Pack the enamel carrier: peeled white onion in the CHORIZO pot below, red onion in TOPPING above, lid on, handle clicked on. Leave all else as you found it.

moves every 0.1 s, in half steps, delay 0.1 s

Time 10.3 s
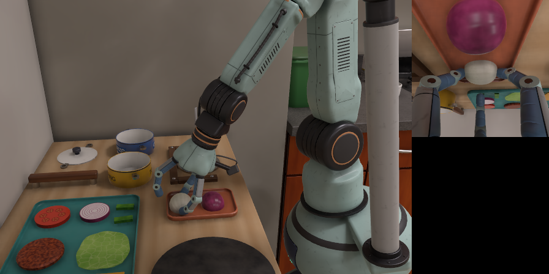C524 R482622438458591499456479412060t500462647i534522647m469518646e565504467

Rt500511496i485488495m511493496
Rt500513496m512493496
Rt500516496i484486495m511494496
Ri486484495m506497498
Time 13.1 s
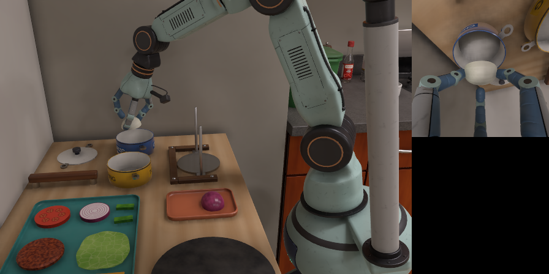C524 R442603516465593513425481437046t500463646i532521646m485509641e537512472

hold
hold
hold
hold
R499518503
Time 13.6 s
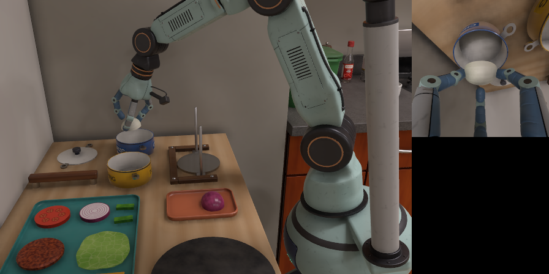C524 R442604516465593514425481437046t500463646i532521646m485509641e537512472

R498534507
R498538507
R499532503
R500526500
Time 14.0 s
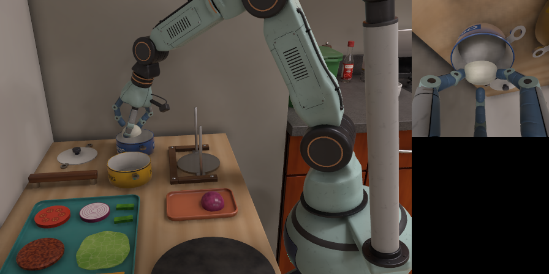C524 R442611517465593514425481437046t500463646i533521646m485509641e534513473

R500520500
R500510500
hold
hold
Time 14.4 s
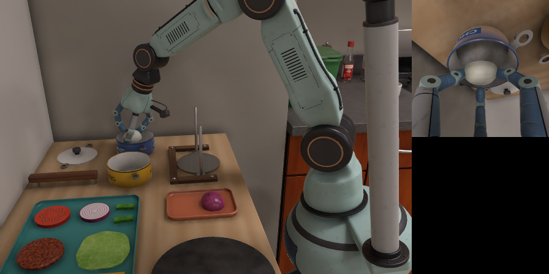C524 R442614517465593514425481437046t500463646i533521646m485509641e532514474

R500500500
Rt500511497i488489496
Rt500504499i497495499
Rt500499500i501500500m499501500
Rt500497500i504500500m497502500
Rt500495500i505501500m495503501
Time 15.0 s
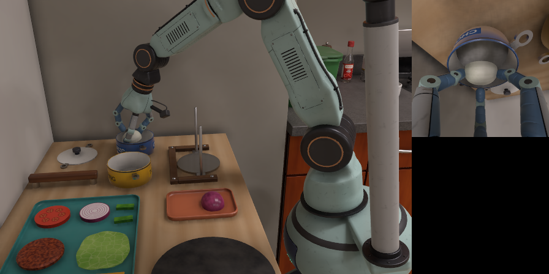C524 R442614517465593514425481437048t500462646i533522647m484509641e532514474

Rt500493500i507502500m484509504
Rt500497500i503500500m483509504
Ri500499500m485508504
R500498500m491505502
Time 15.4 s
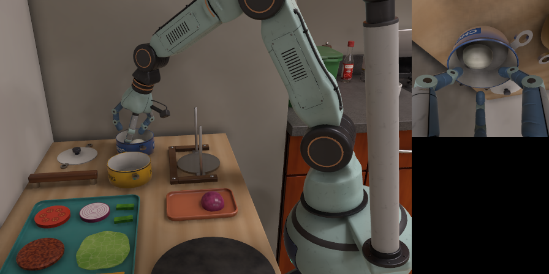C524 R442614517465593514425481437065t500456646i539523647m472516644e532514474

R500492500
R500482500499500498500
R504472499496504493500
R505468496492508488500t500494500i505503500m494504500
